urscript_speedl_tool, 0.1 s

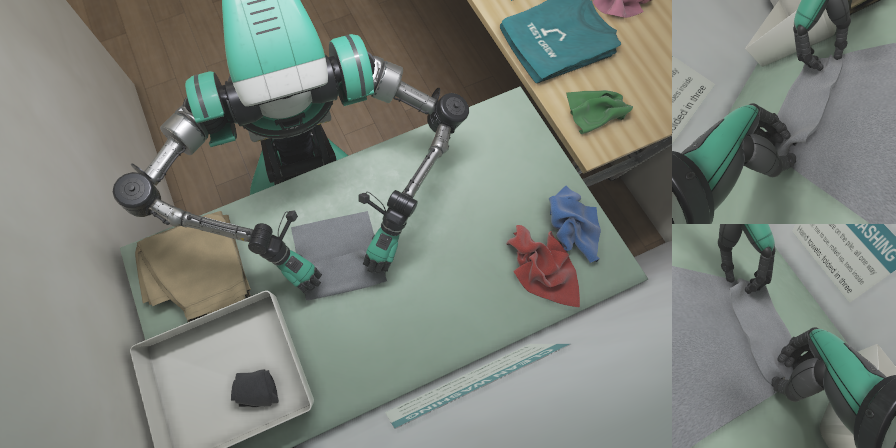R -105 1183 200, 10 99 -6, 81 -12 -58, 25, tips 15 27 124, 21 66 125, 4 66 125, -13 66 121, -27 67 109. L 85 1181 248, -6 99 -10, 44 12 89, 25, tips 14 -26 125, 21 -66 125, 4 -66 125, -13 -66 122, -27 -67 109. Base. Camera 1206, -2 96 29, 100 2 0

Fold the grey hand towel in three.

speedl(in_tool([0.004, -0.010, 0.000, 0.00, 0.00, 0.00]), a=5) # right
rq_move(150) # right
set_thumb([-0.009, -0.062, 0.001]) # right
set_index([-0.002, 0.061, -0.001]) # right
set_middle([0.000, 0.059, 0.001]) # right
set_ring([0.000, 0.061, 0.000]) # right
set_little([0.001, 0.055, 0.000]) # right
speedl(in_tool([-0.001, 0.019, 0.000, 0.00, 0.00, 0.00]), a=5) # left
rq_move(163) # left
set_thumb([0.000, 0.047, 0.000]) # left
set_index([0.000, -0.060, 0.000]) # left
set_middle([0.003, -0.058, -0.002]) # left
set_ring([0.000, -0.052, 0.000]) # left
set_little([-0.004, -0.063, 0.000]) # left
set_base([0.000, 0.000, 0.00])
